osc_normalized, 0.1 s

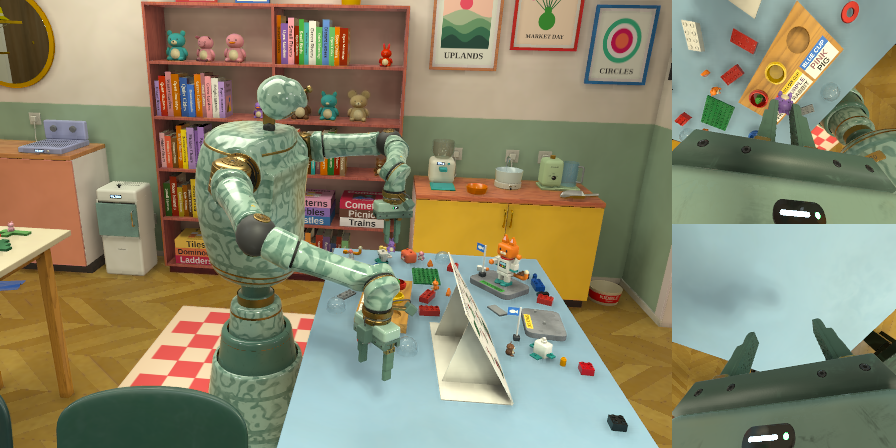R 529 -431 879, -1 0 -100, 81 -59 0, 76. L 451 31 1019, 0 0 -100, -85 -52 0, 17. Base. Camera 778 -1468 1590, -30 90 -33, 94 33 2

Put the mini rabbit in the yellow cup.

[0.000, 0.000, 0.000, 0.000, 0.000, 0.000, -0.39, 0.000, 0.000, 0.000, 0.000, 0.000, 0.000, 0.79, 0.028, -0.039, 0.013]
